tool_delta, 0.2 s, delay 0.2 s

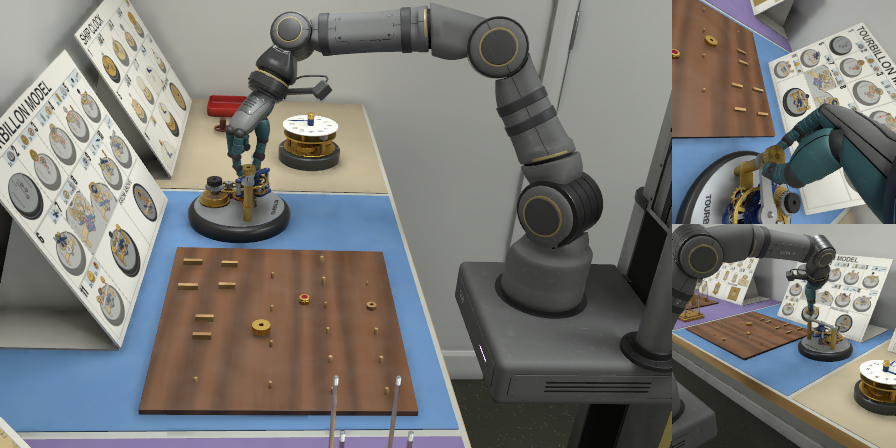R -109 504 1107, 0 100 0, -67 0 -74, 11, tips 13 22 105, 13 53 106, 6 38 53. Base. Camera 1477, 3 47 88, 100 -6 0

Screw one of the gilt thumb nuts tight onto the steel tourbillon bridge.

R500500502500500500489t501514496i502486495m500500501 B500500500
